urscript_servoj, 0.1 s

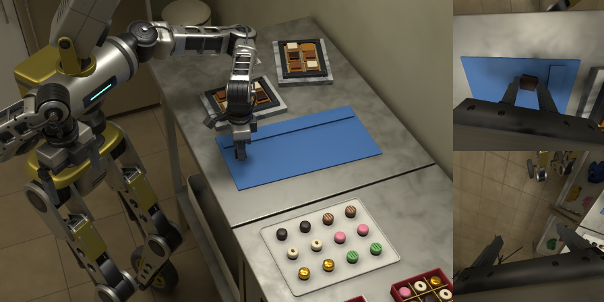R joints 149 60 -110 105 127 -113 48, 329 -289 315, 0 0 -100, 0 100 0, 110. L joints 64 55 -65 119 78 -99 101, 380 221 21, 0 0 -100, -67 74 0, 35. Torso joints 399. Base. Camera 1203 -876 1329, -45 57 -69, 81 59 -4
servoj([2.5945, 1.0489, -1.9149, 1.8358, 2.2080, -1.9727, 0.8318]) # right
rq_move(0) # right
servoj([1.1132, 0.9657, -1.1430, 2.0740, 1.3693, -1.7289, 1.7692]) # left
rq_move(173) # left
set_torso([0.399])
set_base([0.000, 0.000, 0.0000])

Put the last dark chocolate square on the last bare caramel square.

rq_move(191) # left
set_base([0.000, 0.000, 0.0003])
